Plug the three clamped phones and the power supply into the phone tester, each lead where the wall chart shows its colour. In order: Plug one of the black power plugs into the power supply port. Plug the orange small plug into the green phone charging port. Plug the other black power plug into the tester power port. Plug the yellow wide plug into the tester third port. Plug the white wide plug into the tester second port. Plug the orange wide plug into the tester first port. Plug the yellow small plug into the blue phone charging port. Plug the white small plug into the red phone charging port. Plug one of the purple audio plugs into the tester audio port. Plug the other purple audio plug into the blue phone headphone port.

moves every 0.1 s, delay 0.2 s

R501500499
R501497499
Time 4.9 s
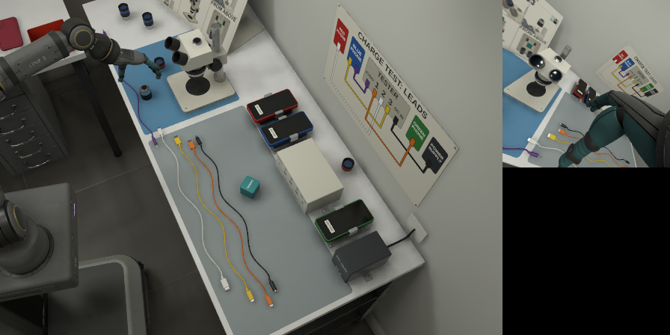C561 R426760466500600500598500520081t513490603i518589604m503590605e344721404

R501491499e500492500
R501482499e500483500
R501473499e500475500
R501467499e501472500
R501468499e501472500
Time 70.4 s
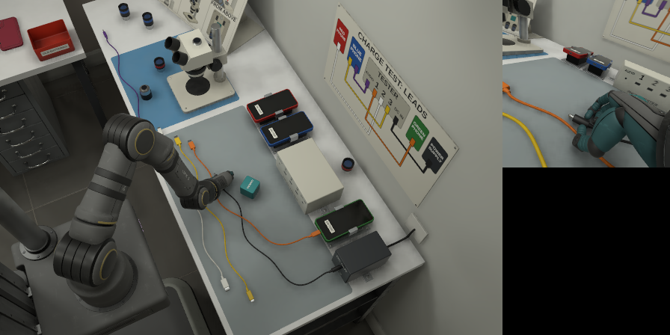C561 R478832424481590539588497548006t515526590i515553591m506537562e438719388

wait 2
Rt499504500i500495500
hold
Ri500495500
Rt499499500i500499500
Rt500505498i501494497m500500499
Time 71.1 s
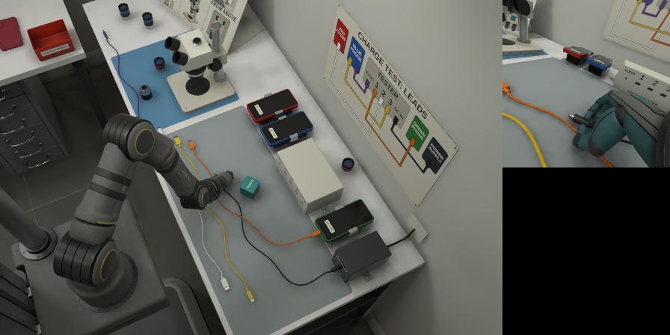C561 R477832424481590539588498548003t515527590i515549592m506537562e439718388

Rt501512494i502489493m500500497
Rt501516492i503486491
Rm500500497
Rm500500497
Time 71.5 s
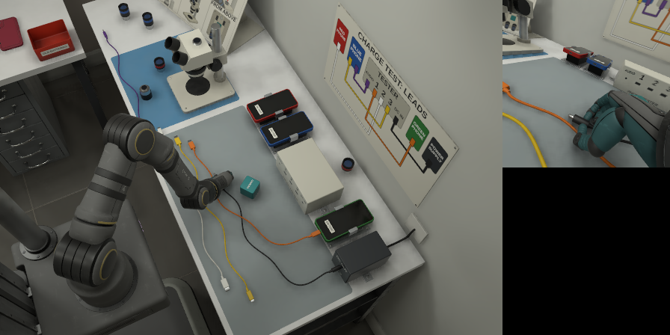C561 R478832424481590539588497548001t515528590i516547590m506537560e439719388

hold
Rm500500497
hold
hold
R501495499m500500498
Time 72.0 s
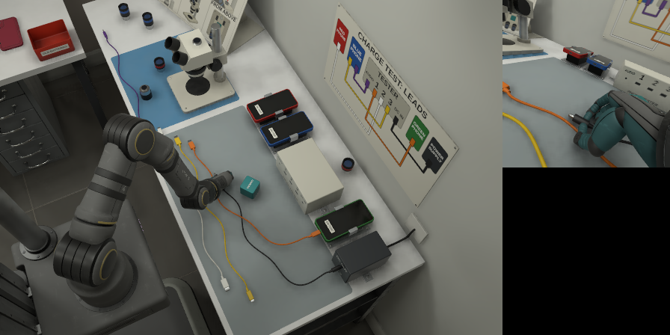C561 R478832424481590539588497548001t515529590i516547591m506537556e439719388

R501488498e496491497
R502477497t501513493i502488493m500500498e495480492
R503466495t500509496i501492496m500501498e494470485
R504453493500502500500t501507497i501494497e492459476
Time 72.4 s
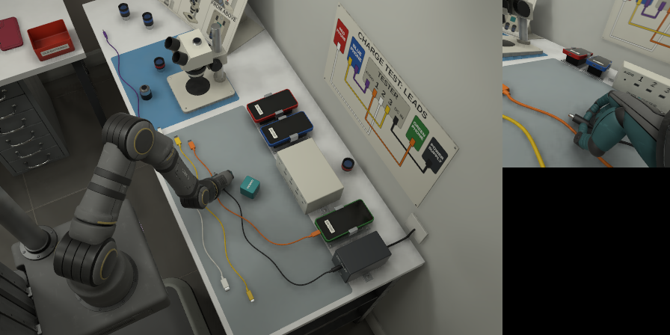C561 R478829423481590539588497548001t515529590i516547591m506537554e438716388

R506444490500505500500e488452468
R506442487500511500500
R506447485500517500500t500508496i501492496
R505459484500522500500t500510495i501491495
